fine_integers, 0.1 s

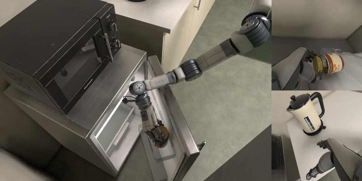R 499 -85 1037, 28 73 -63, 68 -61 -41, 96, tips 15 -12 123, 21 106 124, 4 106 125, -13 107 122, -28 104 102. L 249 578 779, -64 -18 -74, 28 -96 -1, 56, tips 15 -16 124, 21 -88 128, 4 -87 126, -12 -85 122, -27 -87 109. Camera 130 900 1608, 32 -46 -83, -87 -48 -7
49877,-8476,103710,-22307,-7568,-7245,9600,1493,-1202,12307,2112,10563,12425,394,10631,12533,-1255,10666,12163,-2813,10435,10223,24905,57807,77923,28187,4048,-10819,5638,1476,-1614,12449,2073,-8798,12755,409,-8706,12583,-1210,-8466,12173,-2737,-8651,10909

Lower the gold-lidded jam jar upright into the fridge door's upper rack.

49862,-8496,103714,-22301,-7569,-7248,9600,1492,-1200,12307,2112,10562,12425,393,10631,12533,-1256,10666,12164,-2814,10435,10224,24913,57809,76414,28227,4043,-10693,4171,1545,-5115,11448,2005,-7600,12769,483,-6376,12085,-1212,-8450,12172,-2744,-8700,10895
